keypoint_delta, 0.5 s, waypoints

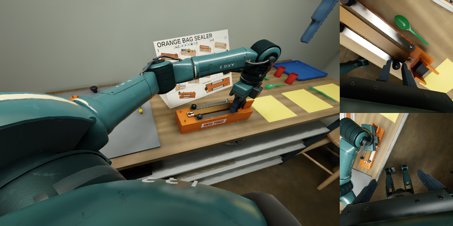R 270 57 198, 0 100 0, 82 0 -57, 110. L 264 353 375, 0 100 0, 79 0 61, 29. Base. Head 34 46. Camera 442, 0 72 70, 100 0 0

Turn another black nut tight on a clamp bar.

R500500500 L500500499479500504521501498 B500500500
